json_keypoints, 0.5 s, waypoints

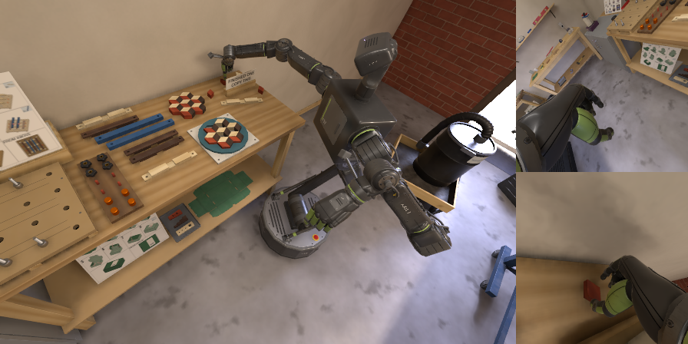R 467 -702 59, 0 0 -100, -4 -100 0, 29, tips 15 17 124, 15 77 125, 7 44 74, -10 40 66, -21 39 59. L 335 428 283, 1 0 -100, -97 -26 -1, 29, tips 14 -16 124, 15 -77 125, 6 -43 74, -10 -41 66, -21 -39 59. Base. Camera 647 678 889, -23 -57 -79, -97 20 14
{"right": {"points": [467.0, -701.0, 178.7, 468.3, -677.3, 58.6, 466.3, -726.0, 58.8], "thumb": [14.8, 16.8, 124.2], "index": [15.0, 77.1, 125.3], "middle": [6.6, 43.9, 73.9], "ring": [-10.2, 40.0, 66.0], "little": [-21.1, 39.2, 59.4]}, "left": {"points": [333.1, 428.5, 402.6, 310.8, 422.1, 282.3, 358.3, 434.8, 282.9], "thumb": [14.5, -16.0, 124.4], "index": [15.0, -76.9, 125.3], "middle": [6.3, -43.5, 74.3], "ring": [-9.8, -40.7, 65.6], "little": [-21.1, -39.5, 59.0]}, "base": [0.0, 0.0, 0.000]}

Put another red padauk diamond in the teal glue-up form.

{"right": {"points": [461.8, -702.6, 176.4, 463.7, -679.2, 56.2, 460.6, -727.8, 56.6], "thumb": [14.8, 16.6, 124.3], "index": [15.0, 76.8, 125.3], "middle": [6.6, 43.9, 74.0], "ring": [-10.3, 39.9, 66.0], "little": [-21.6, 38.9, 59.4]}, "left": {"points": [333.3, 428.7, 402.5, 310.9, 422.2, 282.2, 358.3, 434.9, 282.8], "thumb": [14.6, -15.3, 124.4], "index": [14.9, -76.7, 125.3], "middle": [6.4, -43.7, 73.8], "ring": [-9.8, -40.6, 65.0], "little": [-21.7, -39.5, 58.5]}, "base": [0.0, 0.1, 0.000]}
